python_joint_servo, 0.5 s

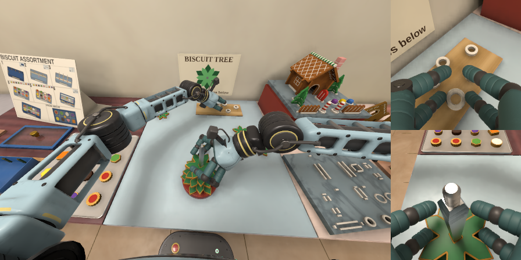R joints 105 57 -101 138 -69 35 -109, 316 15 121, -2 78 -63, 100 3 0, 33, tips 19 -27 116, 19 23 115, -19 34 118, -19 -35 118. L joints 82 7 -84 52 -91 36 -101, 691 -93 65, 50 -63 -60, -78 -62 -1, 12, tips 19 15 131, 19 -13 130, -19 -19 131, -19 19 132. Torso joints 578. Base. Head 3 47. Camera 134 3 458, 68 4 -73, 5 -100 0
right.servo_j([1.826, 0.988, -1.764, 2.412, -1.202, 0.617, -1.908])
right.gripper.move(0.033)
right.move_thumb(0.019, -0.027, 0.116)
right.move_index(0.019, 0.023, 0.115)
right.move_middle(-0.019, 0.034, 0.118)
right.move_ring(-0.019, -0.035, 0.118)
left.servo_j([1.426, 0.122, -1.469, 0.912, -1.585, 0.623, -1.766])
left.gripper.move(0.012)
left.move_thumb(0.019, 0.015, 0.131)
left.move_index(0.019, -0.013, 0.130)
left.move_middle(-0.019, -0.019, 0.131)
left.move_ring(-0.019, 0.019, 0.132)
torso.move(0.578)
base.move(0.000, 0.000, 0.000)
head.move(0.052, 0.820)

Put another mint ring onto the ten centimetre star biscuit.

right.servo_j([1.822, 1.034, -1.747, 2.422, -1.166, 0.649, -1.950])
right.gripper.move(0.066)
right.move_thumb(0.019, -0.042, 0.130)
right.move_index(0.019, 0.044, 0.130)
right.move_middle(-0.019, 0.040, 0.129)
right.move_ring(-0.019, -0.039, 0.129)
left.servo_j([1.487, 0.459, -1.378, 1.473, -1.457, 0.804, -1.835])
left.gripper.move(0.019)
left.move_thumb(0.019, 0.018, 0.131)
left.move_index(0.019, -0.017, 0.131)
left.move_middle(-0.019, -0.016, 0.131)
left.move_ring(-0.019, 0.015, 0.131)
head.move(0.055, 0.820)
